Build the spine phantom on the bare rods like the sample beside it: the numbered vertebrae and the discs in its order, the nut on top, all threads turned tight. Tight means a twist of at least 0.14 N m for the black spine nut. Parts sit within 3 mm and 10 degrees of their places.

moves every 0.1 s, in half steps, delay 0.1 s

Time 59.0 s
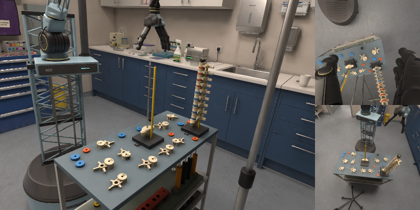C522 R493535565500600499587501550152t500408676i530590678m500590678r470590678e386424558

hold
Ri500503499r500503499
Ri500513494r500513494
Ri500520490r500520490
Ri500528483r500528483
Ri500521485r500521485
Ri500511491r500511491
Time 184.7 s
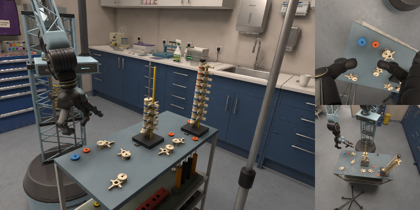C522 R420612439507600501523497597049t500463659i530623659m500535661r470623659e369456492

R489574488498470514500
R494562494496488505500
R498542499
R500524500498500499500
R502510501
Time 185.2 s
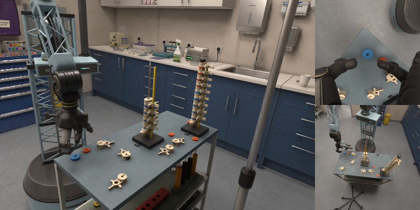C522 R418627436499600501504499600049t500463659i530623659m500535661r470623659e375465486

hold
hold
hold
R498512499t500501500i500502498r500502498
R498528499t500502500i500501499m500497499r500501499
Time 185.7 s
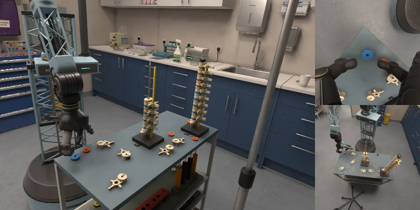C522 R418628436499600500504500600049t500463659i530623659m500535661r470623659e375466486

R500542500t500501499i500502498m500499499r500502498
R500544500t500501500m500499500r500502498
R500536500t500503498i500500499m500496498r500500499
R499524502t500499501i500503497m500499500r500503497
Rt500501500i500503498m500497499r500503497
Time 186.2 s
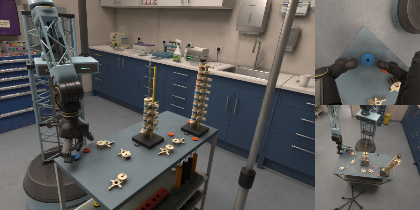C522 R418638436499600501504500600043t500465658i530620661m500532659r470620661e377472482

Ri500505496m500502501
R500500500i500504496r500505496
hold
Rt500499500m500498500
Rt500503500m500494500
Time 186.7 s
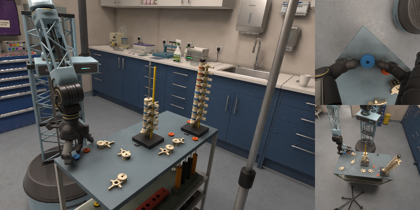C522 R418639436499600500504500600045t500465658i530624657m500533660r470622659e377472482

Rt500506500m500491500
Rt500510500m500490500r500502498
Rt500511500m500495500
Rt500499500m500499500
Rt500499498i500498502m500496498r500501499
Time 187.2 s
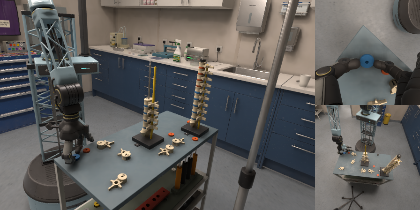C522 R418638436499600500504500600030t500472659i530624657m500525661r470622659e377472482

Rt500500498i500493506m500493497r500497502
Rt500501498i500493506m500495498r500494505
Rt500503499i500492506m500495499r500494505
R500498500t500504499i500492506r500496503
Ri500492506r500497502
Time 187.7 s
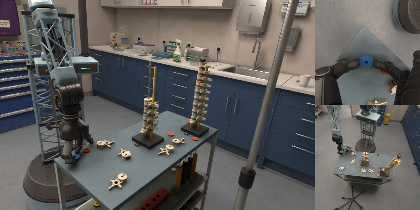C522 R418638436499600500504500600030t500470658i530616664m500523660r470614666e377472482

R500498500i500492505m500495498
R500498500i500492505r500498502
R500494500i500493504r500497502
R500488500i500493504r500498501
R500480500
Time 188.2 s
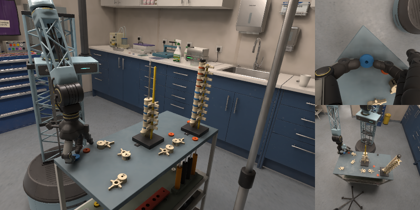C522 R418638436499600500504500600030t500470658i530605671m500523660r470609670e377471482

R500468500
R499460502
R497462501
R498470499
R501484498
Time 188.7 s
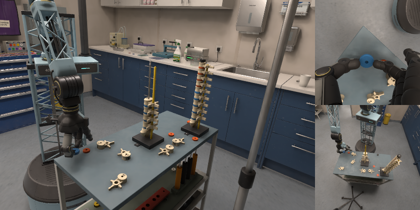C522 R417629436499600500504500600030t500470658i530601673m500523660r470604673e374466486

hold
hold
hold
R500486500
R500468500
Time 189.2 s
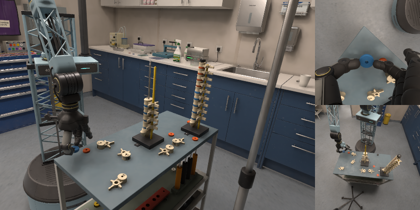C522 R418628436499600500504500600030t500470658i530601673m500523660r470604673e374465486

R503436503e492460531
R506410506501500503500
R515390511500500506500
R524382516501500509500
R539384523501500511500
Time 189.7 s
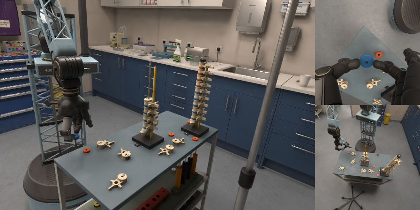C522 R420608438497600500505500600030t500470658i530601674m500523660r470604673e372451498

R550388529502502513500
R559394534502506513500
R562396535502512513500
R562396535503520511500
R561396532503526509500
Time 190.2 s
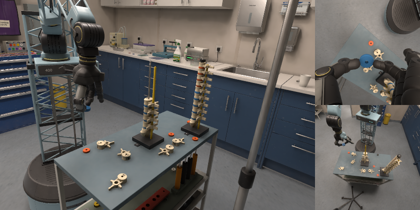C522 R433579446487599501511500599030t500470658i530601674m500523660r470604673e378442512

R560394530502528507500
R558394529501530504500
R560394530502530501500
R561398532501530498500
R564402535499528496500
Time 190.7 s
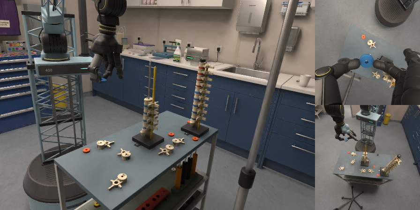C522 R448552454485599506535500594030t500470658i530601674m500523660r470604673e382437522

R569406541500528494500
R577414548499526491500
R583426550497522491500
R590440559495514490500
R595456562495506490500
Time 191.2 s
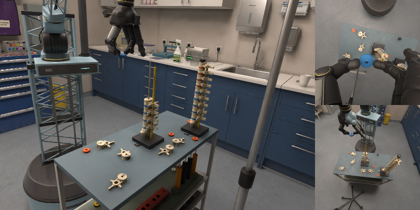C522 R468530465493600506555499583030t500470658i530601674m500523660r470604673e385433530

R597482565494502492500
R591510563496500492500
R570536550497500495500
R545550531
R521548513499500497500
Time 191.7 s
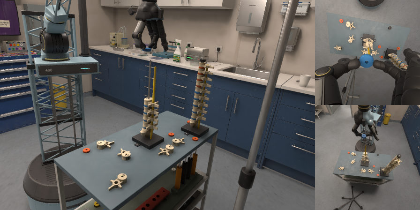C522 R490531480498600502557499582030t500470658i530601674m500523660r470604673e394436533

R507534504e508502502
R499516502e503498505
hold
R499500497
hold
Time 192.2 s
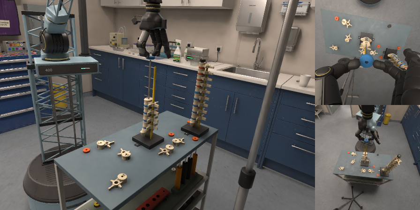C522 R491537481500600501557499582030t500470658i530601674m500523660r470604673e395436533

hold
R500504500
R500508500
R500512500
R498510499
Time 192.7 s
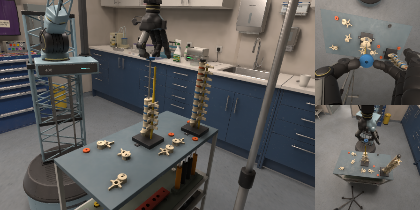C522 R492538481500600501557499582030t500470658i530601674m500523660r470604673e395436533

R498510499
R498508499
R500510500
R500510500
hold
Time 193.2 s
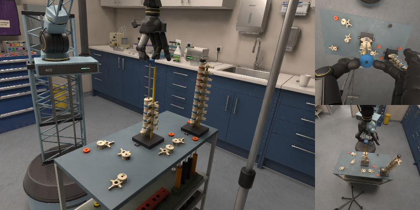C522 R492541481500600501557499582030t500470658i530601674m500523660r470604673e396437532

hold
hold
R500512500499500497500
R500526500
R497534501496500492500
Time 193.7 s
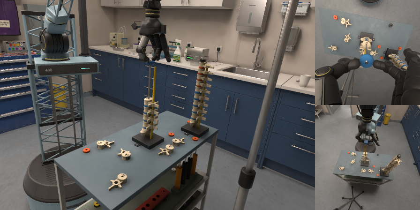C522 R492543481500600501557499582030t500470658i530601674m500523660r470604673e396437532

R497532501492500487500
R495530503490500484500
R497528501490500484500
R500530500488500484500
R497528501488500484500
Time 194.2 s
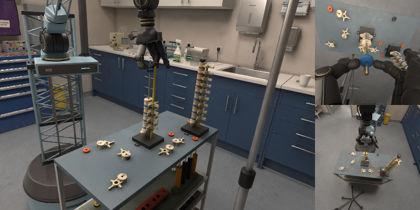C522 R492552480513599493556499583030t500470658i530601674m500523660r470604673e392434535

R497526503488500484500
R497526501488500484500
R497528501488500484500
R497528501488500484500
R497528501488500484500
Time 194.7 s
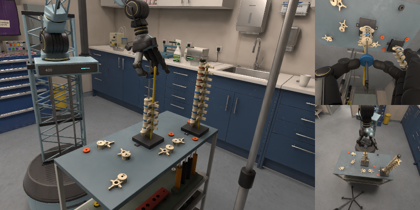C522 R491559480526595483556499583030t500470658i530601674m500523660r470604673e388431538

R497528501490500484500t500503499i500499500m500494497r500507496
R497534503490500484500
R497544501492500487500
R499560502494500492500
R500572500r500499501
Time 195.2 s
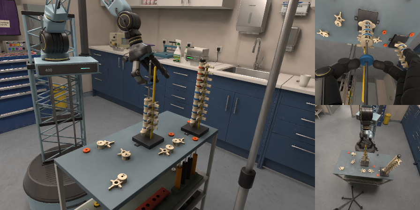C522 R491569481537590476556499583030t500470659i530600674m500523660r470610669e390431539

R500568500
R498554499
R499536502r500501499
R498524499
R498510499
